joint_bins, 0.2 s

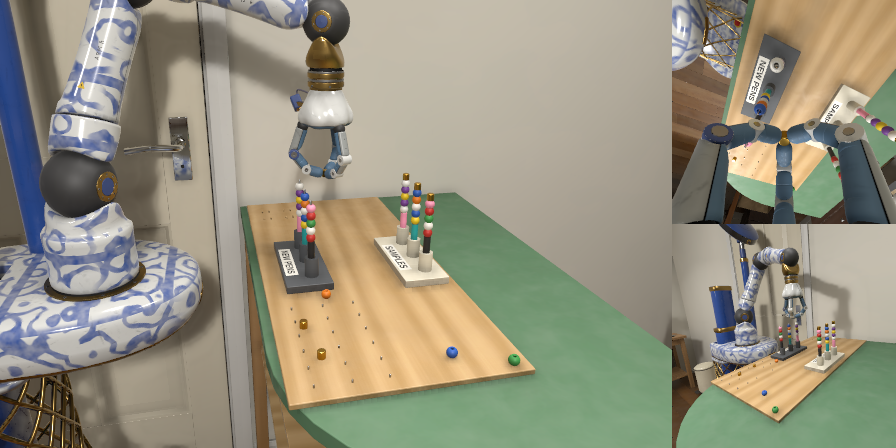R joints -61 23 -78 104 23 73 -17, 456 -12 181, 0 -1 -100, 99 -11 0, 8, tips 0 -12 132, 11 6 132, -10 6 132. Torso joints 488. Base. Camera 275 -876 446, 21 90 -37, 97 -22 1

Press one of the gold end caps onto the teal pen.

123 120 128 131 120 125 105 0 128 128 128 128 128 128 128 128 128 128 128 128 128
